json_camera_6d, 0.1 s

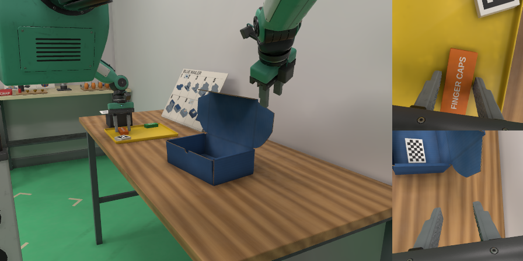R 186 -86 829, 12 62 77, 70 -60 38, 44. L -336 -7 1532, 8 100 6, -92 9 -38, 46. Base. Camera 392, 0 -97 -25
{"right": {"position": [0.186, -0.086, 0.829], "rotation": [-0.701, -0.496, 0.513, 0.703, -0.604, 0.375], "gripper": 0.044}, "left": {"position": [-0.336, -0.007, 1.532], "rotation": [0.379, 0.023, -0.925, -0.922, 0.092, -0.375], "gripper": 0.046}, "base": [0.000, 0.000, 0.000]}

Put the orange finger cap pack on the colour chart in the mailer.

{"right": {"position": [0.186, -0.086, 0.829], "rotation": [-0.700, -0.497, 0.512, 0.703, -0.604, 0.375], "gripper": 0.044}, "left": {"position": [-0.336, -0.006, 1.532], "rotation": [0.378, 0.023, -0.926, -0.923, 0.093, -0.374], "gripper": 0.027}, "base": [0.000, 0.000, 0.000]}
